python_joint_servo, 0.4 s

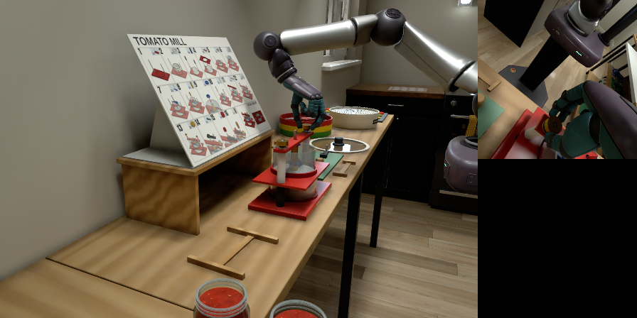R joints 18 59 64 67 -31 113 -145, 508 96 185, 0 0 -100, -99 -12 0, 21, tips 15 29 124, 24 64 125, 6 65 125, -10 40 65, -21 39 59. Torso joints 706. Base. Camera 195 1102 395, 44 -85 -29, -89 -46 0
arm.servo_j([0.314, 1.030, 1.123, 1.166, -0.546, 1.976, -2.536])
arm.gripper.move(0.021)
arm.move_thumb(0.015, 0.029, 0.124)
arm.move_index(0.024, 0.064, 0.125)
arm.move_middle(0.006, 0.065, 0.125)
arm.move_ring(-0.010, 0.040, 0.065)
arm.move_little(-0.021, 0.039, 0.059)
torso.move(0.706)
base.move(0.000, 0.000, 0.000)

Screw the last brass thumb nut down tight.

arm.servo_j([0.450, 0.979, 1.087, 1.235, -0.294, 1.727, -2.107])
arm.gripper.move(0.005)
arm.move_thumb(0.016, 0.045, 0.119)
arm.move_index(0.023, 0.055, 0.123)
arm.move_middle(0.006, 0.057, 0.122)
arm.move_ring(-0.010, 0.040, 0.061)
arm.move_little(-0.020, 0.040, 0.055)
